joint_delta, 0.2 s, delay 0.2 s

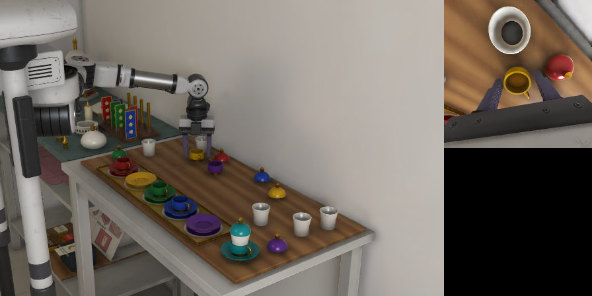R joints -62 92 100 89 88 80 103, 774 173 799, 0 0 -100, 77 -64 0, 62. Torso joints 598. Base. Camera -272 -1380 1555, 55 75 -37, 81 -59 1

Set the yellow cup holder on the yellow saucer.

R500498502500502497500479 B500500500
